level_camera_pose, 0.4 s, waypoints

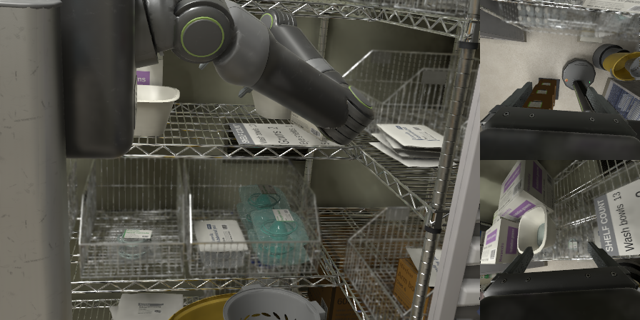R -25 234 1322, -55 67 50, 82 55 15, 110. L -642 122 968, 0 100 0, 99 0 15, 110. Camera 1408, 2 32 95, 100 -6 0
R494558580445567550582555515110 L340531492500600500599500515110

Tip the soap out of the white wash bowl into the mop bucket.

R485561585445563554581557516072
